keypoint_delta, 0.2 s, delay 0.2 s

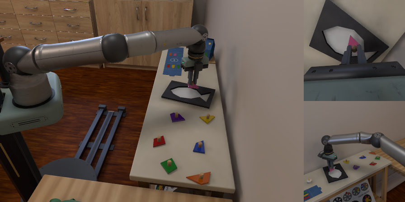R 187 558 899, 0 100 0, 95 0 31, 13. Base. Camera 621, 0 60 80, 100 0 0

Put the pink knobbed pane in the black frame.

R502502502504500501496500498 B500500500
